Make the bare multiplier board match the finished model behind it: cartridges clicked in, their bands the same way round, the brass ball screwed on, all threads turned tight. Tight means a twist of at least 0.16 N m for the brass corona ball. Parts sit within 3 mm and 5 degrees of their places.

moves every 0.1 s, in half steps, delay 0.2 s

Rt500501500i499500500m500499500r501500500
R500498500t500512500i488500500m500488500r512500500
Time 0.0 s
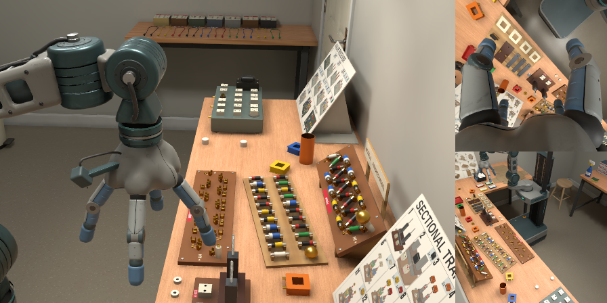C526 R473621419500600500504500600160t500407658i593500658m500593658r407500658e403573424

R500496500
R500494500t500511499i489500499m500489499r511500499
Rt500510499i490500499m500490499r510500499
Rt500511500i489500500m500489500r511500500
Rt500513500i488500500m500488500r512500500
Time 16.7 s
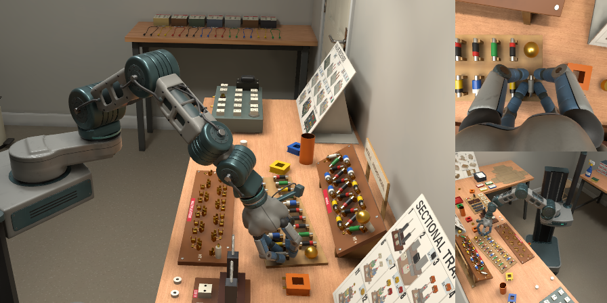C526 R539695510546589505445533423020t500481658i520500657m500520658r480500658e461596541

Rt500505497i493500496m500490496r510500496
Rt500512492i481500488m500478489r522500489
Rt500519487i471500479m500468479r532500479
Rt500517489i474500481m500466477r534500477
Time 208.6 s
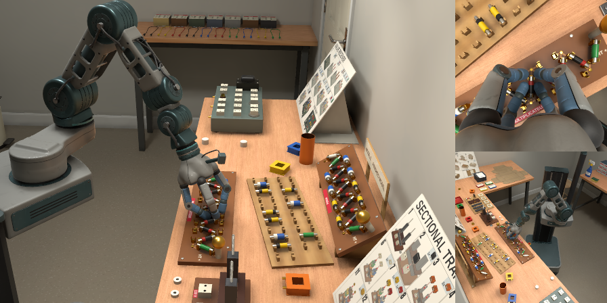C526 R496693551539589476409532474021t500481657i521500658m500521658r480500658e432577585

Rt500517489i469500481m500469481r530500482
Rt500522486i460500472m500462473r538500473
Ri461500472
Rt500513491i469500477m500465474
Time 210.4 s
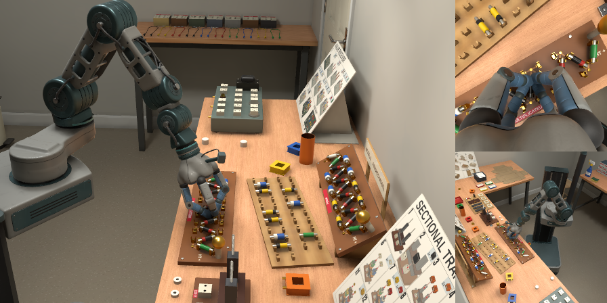C526 R496693551539589476409532474002t500495649i510500654m500516656r483500657e432576585

hold
R499496502
hold
hold
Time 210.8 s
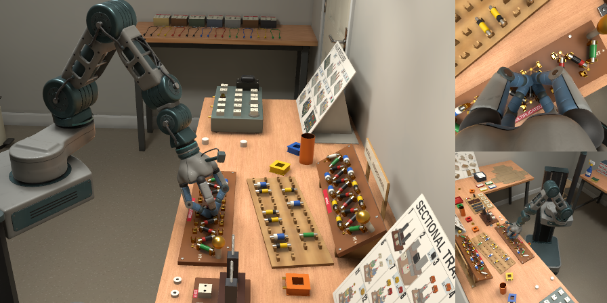C526 R496692551539589476409532474002t500495649i510500654m500516656r483500657e431576585

R499494502
hold
hold
Rt500505497i477500484m500471481r530500480
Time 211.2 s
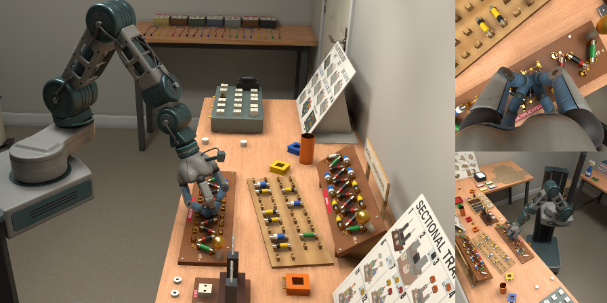C526 R496692551539589476409532474002t500495649i510500654m500516656r483500657e431576585

Rt500503499i481500487m500475484r527500483
hold
hold
R500504500
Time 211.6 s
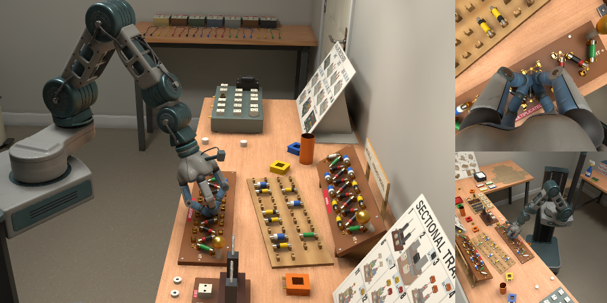C526 R495692551539589476409532474003t500494650i511500654m500516656r482500657e431576586

R500508500
R500510500
R502508501i484500490m500479488r522500488
Rt500501499i494500497m500493496r508500496
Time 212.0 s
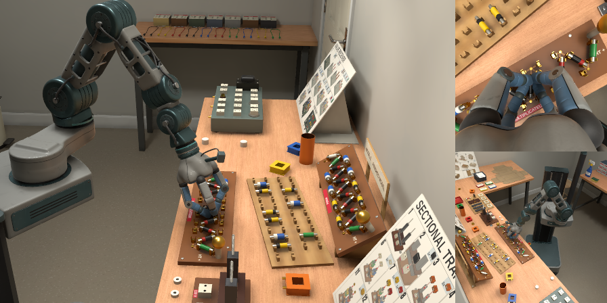C526 R495693551538589476409532474003t500494650i511500654m500516656r482500657e431576585

R500502500t500499500i501500500m500501500r499500500
Rt500497500i503500500m500503500r497500500
R499500502t500495501i504500500m500504500r495500500
R495486503t500490504i507500501m500507500r494500500
R491472505t500487505i508500501m500507500r494500500
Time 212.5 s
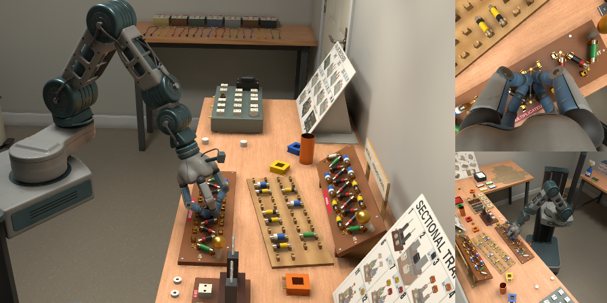C526 R496693551539589476409532474007t500492651i514500655m500518657r480500657e432576585

R493476505t500489505i508500502m500505501r497500500
Rt500492503m500502501
hold
Rt500497501i502500501
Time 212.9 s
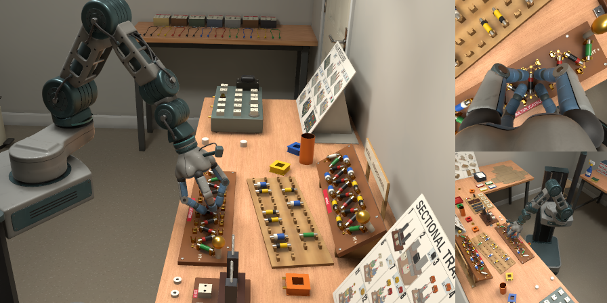C526 R494689552539589476409532474027t500480655i522500656m500525657r474500657e428574587

Rt500504501i496500501m500494500r505500501
Rt500511501i490500501m500488500r511500501
Rt500512500i489500500m500488500r511500500
Rt500502499i497500499m500496499r504500499
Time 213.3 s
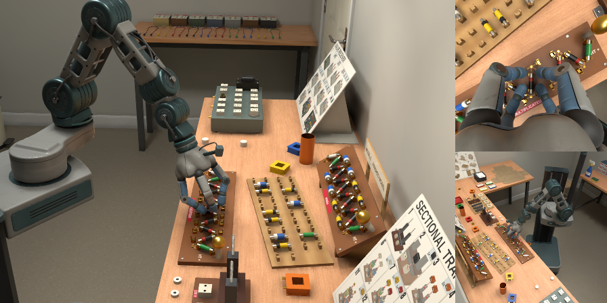C526 R494689552538589476409532474030t500476657i524500657m500525658r475500657e428574587

Rt500508496i487500494m500488494r513500494
Rt500503500i496500500m500496500r505500500
Rt500509496i487500494m500487494r512500494
Rt500510495i485500492m500485492r514500492
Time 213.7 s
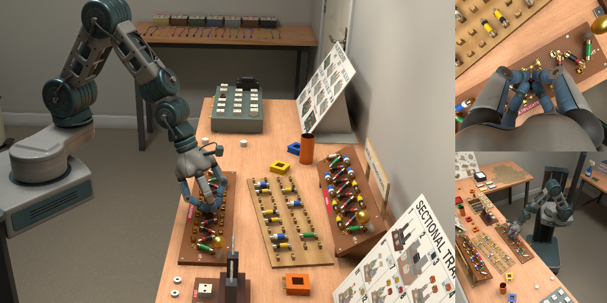C526 R494689552538589476409532474010t500485657i514500656m500514656r485500656e428574587

Rt500499501i502500501m500502501r498500501
Rt500500501i498500500m500499500r502500500
Rt500501500r502500500
Rm500496499
Rt500499500i501500500m500501500r499500500
R500506500t500503499i496500498m500497498r503500498
R500512500t500503499
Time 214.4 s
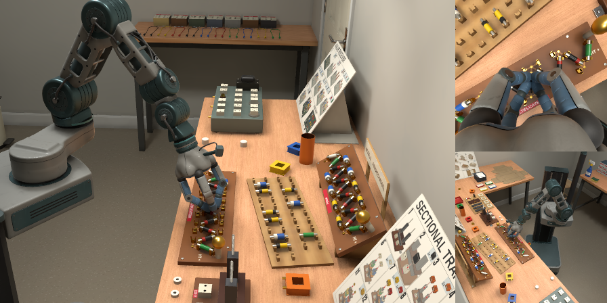C526 R494689552538589476409532474005t500488657i512500657m500512657r488500657e428574587

R501516498t500506497i491500496m500491496r509500496
R501520498t500502499i496500498m500497499r503500499
R501524498t500502499
R501526498m500497499r503500499
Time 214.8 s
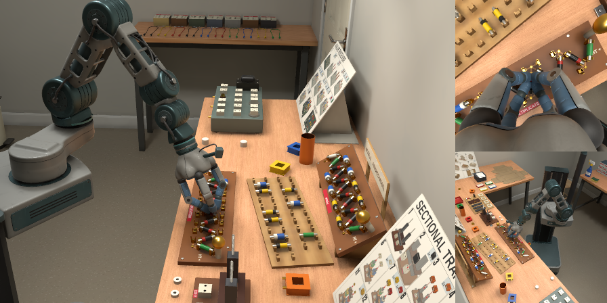C526 R494690552539589476409533474004t500489657i511500657m500512656r488500656e429575586

hold
R500526500
hold
hold
R499506502
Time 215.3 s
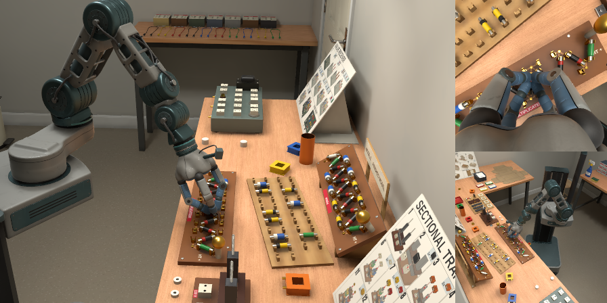C526 R495691552539589476409533474004t500489657i511500657m500512656r488500656e430575586

R498490503
R500488500t500499500i501500500m500501500r499500500
R505492497t500492500i507500500m500507500r493500500
Rt500488501i512500501m500511501r489500501
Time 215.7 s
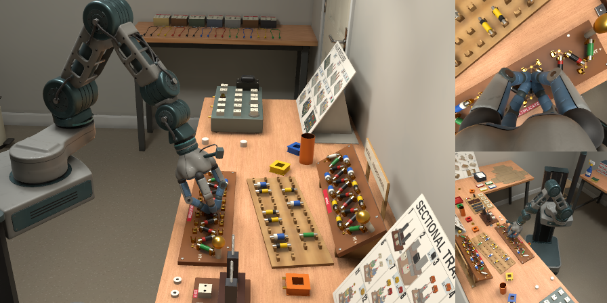C526 R494689552538589476409532474004t500489657i511500657m500512657r488500657e429575586

Rm500510501r490500501
R500500500m500507501r493500501
Rt500498500i503500500
R501500498
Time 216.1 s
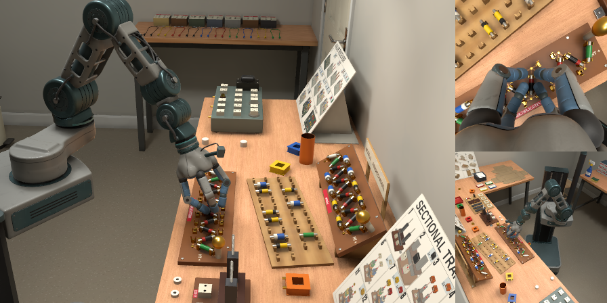C526 R495689552538589476409532474025t500477658i522500658m500522657r478500657e429574586

hold
Rt500507500i493500500m500493500r507500500
R500490500t500506498i495500498m500495498r505500498
R498480499498500499500t500512495i483500492m500483492r517500492
R492480504495500493500t500505500i495500500m500495500r505500500
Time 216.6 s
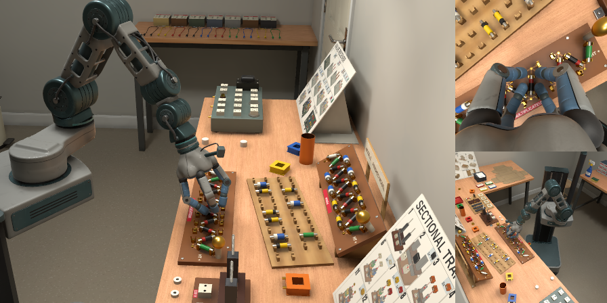C526 R495689552538589476409532474027t500477658i523500658m500523658r477500658e429574586

R485490509493500487500t500502502i499500502m500499502r501500502
R487498510493500487500t500500503i502500504m500502504r498500504
R493504505493500492500t500503500i498500501m500498501r502500501
R497504500t500508496i490500495m500490495r510500495
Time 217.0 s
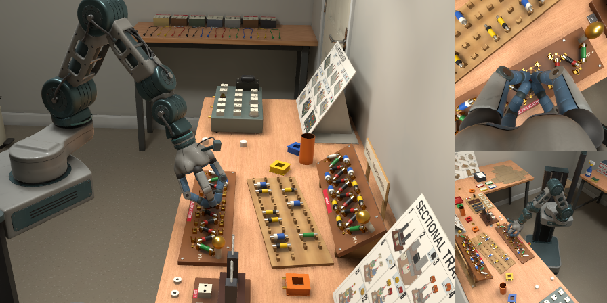C526 R494685552543586473411536473009t500486657i514500656m500514656r486500656e425573588

Rt500517490i475500484m500475484r525500484
Rt500504498i494500497m500493497r506500497
Rt500501500i498500500m500499500r502500500
R502504501m500499500r501500500
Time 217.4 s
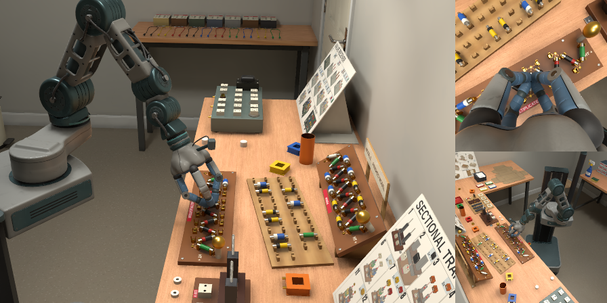C526 R493686553546584471412538472001t500490656i511500656m500510655r489500655e424573589

R502512501t500501500i498500499
R500518500i497500498
R500514500t500502499
Rr503500499
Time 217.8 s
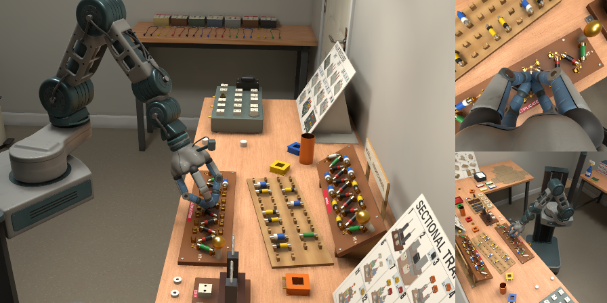C526 R493687553546584471412538472004t500489657i512500657m500512657r488500657e425573589

hold
hold
R500506500
R501514498r503500498
R501516498
